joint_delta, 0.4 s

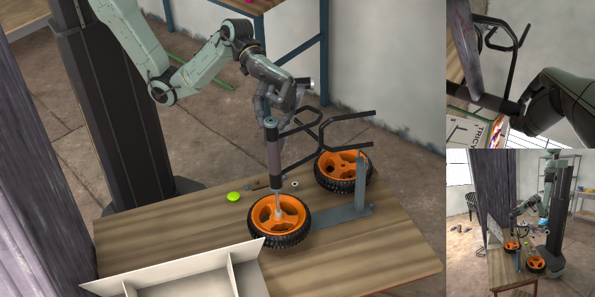R joints -32 19 119 -34 -77 -48, 666 178 1100, 63 -62 -47, 70 71 0, 13, tips 21 33 148, 21 77 150, 8 54 76, -14 51 68. Torso joints 657. Base. Camera 1581 -361 1959, -69 30 -66, 49 86 -12

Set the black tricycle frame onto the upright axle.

R447546361301446686487t497524493i504476491m500499501r500499501 B500500500
